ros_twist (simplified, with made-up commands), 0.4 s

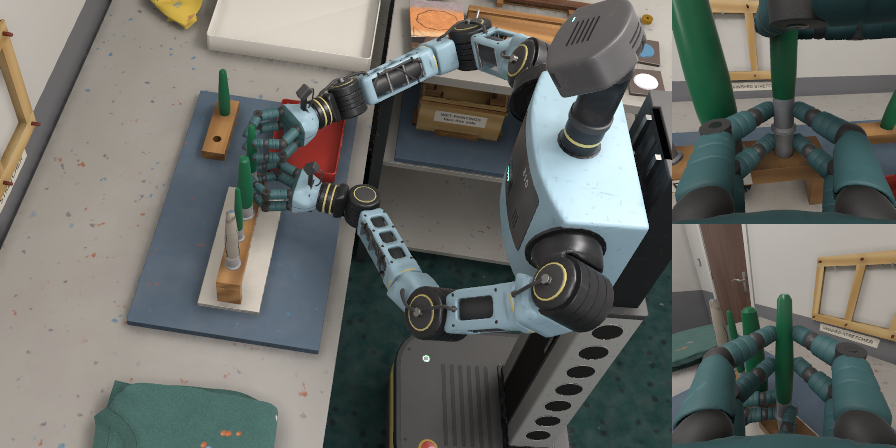R 582 -154 238, 78 62 0, 62 -78 1, 10, tips 19 -12 130, 19 14 131, -19 15 131, -19 -15 130. L 580 -150 135, 98 -20 1, -20 -98 -2, 12, tips 19 14 130, 19 -15 131, -19 -14 130, -19 14 131. Base. Camera 469 910 1469, -3 -59 -81, -100 -4 7

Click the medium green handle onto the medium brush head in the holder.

right_twist: {linear: {x: -0.001, y: 0.000, z: 0.001}, angular: {x: 0.00, y: 0.00, z: 0.00}}
right_gripper: {position: 0.000}
right_thumb: {thumb_x: 0.000, thumb_y: 0.000, thumb_z: 0.000}
right_index: {index_x: 0.000, index_y: 0.000, index_z: 0.000}
right_middle: {middle_x: 0.000, middle_y: 0.000, middle_z: 0.000}
right_ring: {ring_x: 0.000, ring_y: 0.000, ring_z: 0.000}
left_twist: {linear: {x: -0.004, y: 0.001, z: 0.000}, angular: {x: 0.00, y: 0.00, z: 0.00}}
left_gripper: {position: 0.000}
left_thumb: {thumb_x: 0.000, thumb_y: 0.016, thumb_z: 0.019}
left_index: {index_x: 0.000, index_y: -0.018, index_z: 0.033}
left_middle: {middle_x: 0.000, middle_y: -0.020, middle_z: 0.030}
left_ring: {ring_x: 0.000, ring_y: 0.020, ring_z: 0.031}
cmd_vel: {linear: {x: 0.000, y: 0.000}, angular: {z: 0.000}}
